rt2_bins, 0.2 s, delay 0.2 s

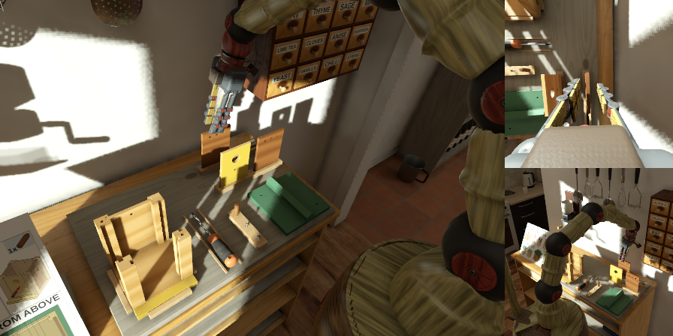R 702 -138 196, 12 22 -97, 97 -23 7, 36. Base. Camera 169 435 739, 41 -62 -67, -78 -62 10

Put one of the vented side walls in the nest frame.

0 128 128 115 128 129 128 255 128 128 128
